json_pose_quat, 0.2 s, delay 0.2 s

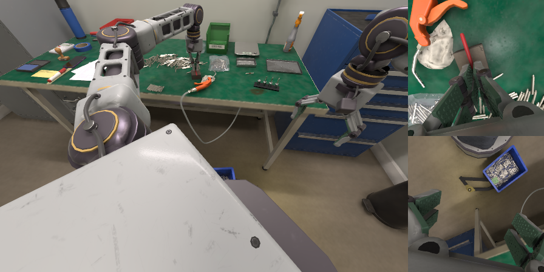R 497 101 148, 0 0 -100, 0 100 0, 112. L 526 760 54, 0 0 -100, -88 47 0, 5. Camera 71 64 465, 37 50 -78, 80 -60 0
{"right": {"position": [0.497, 0.101, 0.148], "rotation": [0.001, 0.000, -1.000, 0.001], "gripper": 0.112}, "left": {"position": [0.526, 0.760, 0.054], "rotation": [0.001, -0.513, 0.858, 0.000], "gripper": 0.005}}

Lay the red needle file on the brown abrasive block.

{"right": {"rotation": [0.001, 0.000, -1.000, 0.000]}, "left": {"position": [0.526, 0.761, 0.048], "rotation": [0.003, -0.513, 0.858, 0.001], "gripper": 0.024}}
